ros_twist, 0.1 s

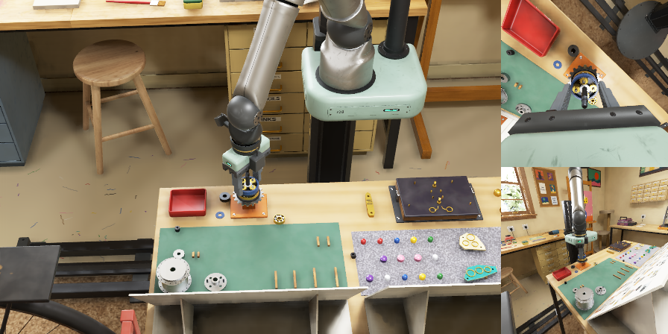R 420 -275 84, 0 0 -100, -71 71 0, 52. Base. Camera 1534 -255 1266, -70 -1 -71, 2 100 -3

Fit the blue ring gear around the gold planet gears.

twist: {linear: {x: -0.001, y: -0.001, z: -0.010}, angular: {x: 0.00, y: 0.00, z: 0.00}}
gripper: {position: 0.062}
cmd_vel: {linear: {x: 0.000, y: 0.000}, angular: {z: 0.00}}
